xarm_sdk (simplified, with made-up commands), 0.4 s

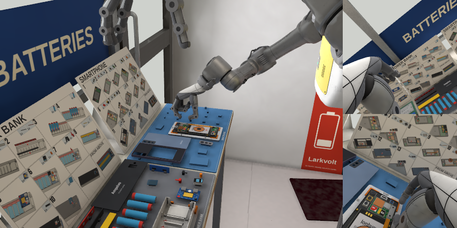R 566 -99 897, 2 17 -98, 100 -2 1, 13, tips 16 30 122, 18 71 124, 7 47 80, -11 44 71. L 483 505 1346, 0 0 -100, -100 0 0, 104, tips 9 10 133, 25 -112 135, 6 -113 135, -11 -113 131. Base. Camera 299 1016 1464, 25 -87 -43, -96 -27 -1
right.set_servo_cartesian([566.3, -98.5, 897.0, 179.2, -10.0, 89.2])
right.set_gripper_position(104)
right.move_thumb(16.3, 30.2, 122.1)
right.move_index(18.0, 71.1, 123.7)
right.move_middle(7.0, 47.0, 79.9)
right.move_ring(-10.7, 43.8, 71.0)
left.set_servo_cartesian([483.1, 505.4, 1345.8, 179.9, -0.1, -90.0])
left.set_gripper_position(850)
left.move_thumb(8.8, 9.9, 133.1)
left.move_index(24.9, -112.5, 134.8)
left.move_middle(6.5, -112.6, 135.3)
left.move_ring(-11.4, -113.3, 131.3)
base.move(0.0, 0.0, 0.0)

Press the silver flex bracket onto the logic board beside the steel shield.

right.set_servo_cartesian([565.7, -87.3, 889.3, 178.2, -9.9, 89.4])
right.set_gripper_position(20)
right.move_thumb(17.7, 37.7, 122.1)
right.move_index(18.5, 63.6, 123.8)
right.move_middle(7.0, 47.0, 80.0)
right.move_ring(-10.7, 43.8, 70.2)
left.set_servo_cartesian([483.3, 505.9, 1345.6, 179.9, -0.1, -90.0])
base.move(0.0, 0.1, 0.0)
